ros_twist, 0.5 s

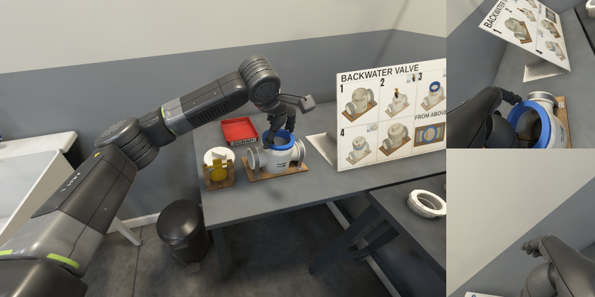R 439 -470 381, 98 0 -21, -1 -100 -1, 96, tips 15 -12 123, 21 106 124, 4 106 125, -13 107 122, -28 104 102. L 604 10 129, 0 1 -100, -87 49 1, 96, tips 15 13 123, 24 -102 125, 6 -106 125, -10 -40 66, -21 -39 59. Base. Head 18 33. Camera 164 25 464, 69 26 -67, 30 -95 -5

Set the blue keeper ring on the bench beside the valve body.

right_twist: {linear: {x: 0.000, y: 0.000, z: 0.000}, angular: {x: 0.00, y: 0.00, z: 0.00}}
right_gripper: {position: 0.096}
right_thumb: {thumb_x: 0.000, thumb_y: 0.000, thumb_z: 0.000}
right_index: {index_x: 0.000, index_y: 0.000, index_z: 0.000}
right_middle: {middle_x: 0.000, middle_y: 0.000, middle_z: 0.000}
right_ring: {ring_x: 0.000, ring_y: 0.000, ring_z: 0.000}
right_little: {little_x: 0.000, little_y: 0.000, little_z: 0.000}
left_twist: {linear: {x: 0.000, y: -0.001, z: -0.010}, angular: {x: 0.00, y: 0.00, z: 0.00}}
left_gripper: {position: 0.096}
left_thumb: {thumb_x: 0.000, thumb_y: -0.006, thumb_z: 0.002}
left_index: {index_x: 0.000, index_y: 0.002, index_z: 0.000}
left_middle: {middle_x: 0.000, middle_y: 0.006, middle_z: 0.000}
left_ring: {ring_x: 0.000, ring_y: 0.000, ring_z: 0.000}
left_little: {little_x: 0.000, little_y: 0.000, little_z: 0.000}
cmd_vel: {linear: {x: 0.000, y: 0.000}, angular: {z: 0.000}}
head: {pan: 0.00, tilt: 0.00}
